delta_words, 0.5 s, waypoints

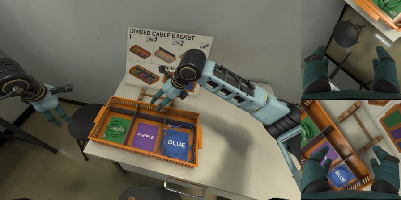R 65 434 348, -22 95 23, 76 2 65, 102, tips 18 -59 131, 19 59 131, -19 59 131, -19 -59 131. L -340 413 291, -9 95 30, 35 31 -88, 112, tips 19 66 131, 19 -66 131, -19 -67 131, -19 66 131. Base. Head 0 52. Camera 1324, 0 79 62, 100 0 0

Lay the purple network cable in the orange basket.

R right 201 away 64 tipaway 1 cw 30 tipright 2 open 1t500499500i500500500m500500500r500500500 L right 0 tipaway 0i500500500m500500500r500500500 B500500500 E500500
